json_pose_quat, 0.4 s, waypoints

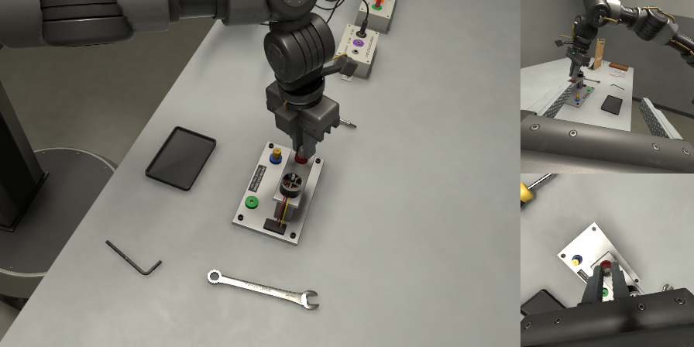R 722 -138 954, 20 4 -98, 83 -54 15, 14. L 534 154 1068, 13 -99 -7, -99 -13 -4, 110. Camera 699 -660 1554, -5 60 -80, 97 21 10
{"right": {"position": [0.722, -0.138, 0.954], "rotation": [0.031, 0.872, 0.479, 0.096], "gripper": 0.014}, "left": {"position": [0.534, 0.154, 1.068], "rotation": [0.440, 0.541, -0.493, 0.521], "gripper": 0.110}}

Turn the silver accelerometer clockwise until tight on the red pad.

{"right": {"position": [0.721, -0.137, 0.952], "rotation": [-0.021, 0.995, -0.006, 0.102], "gripper": 0.009}, "left": {"position": [0.533, 0.154, 1.069], "rotation": [0.440, 0.540, -0.493, 0.521]}}
